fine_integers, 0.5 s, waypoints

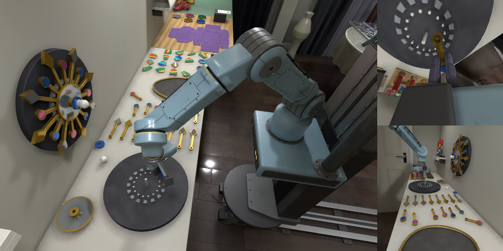R 557 323 907, -1 0 -100, -61 -80 1, 9. Base. Camera 435 662 1514, 5 -68 -73, -99 -14 6
55700,32346,90668,29722,-10038,-133,857,0,0,0

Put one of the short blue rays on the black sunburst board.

55681,41789,86030,26257,-17351,-112,0,27,2,0
